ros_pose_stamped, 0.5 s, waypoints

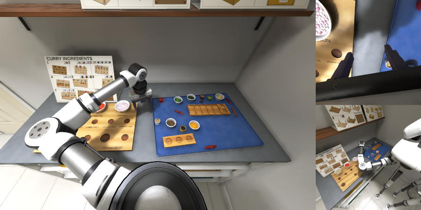R 684 89 87, 0 0 -100, 40 -92 -1, 71. Base. Head 0 48. Camera 249 0 582, 67 0 -74, 0 -100 0
pose: {position: {x: 0.6844, y: 0.0887, z: 0.0868}, orientation: {x: -0.979, y: -0.206, z: 0.001, w: 0.003}}
gripper: {position: 0.0713}
base: {forward: 0.0000, left: 0.0000, turn_left: 0.000}
head: {pan: 0.000, tilt: 0.837}

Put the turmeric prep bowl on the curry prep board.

pose: {position: {x: 0.6241, y: -0.1075, z: 0.0821}, orientation: {x: -0.954, y: -0.300, z: 0.002, w: 0.002}}
base: {forward: 0.0001, left: 0.0000, turn_left: 0.000}
head: {pan: -0.002, tilt: 0.837}
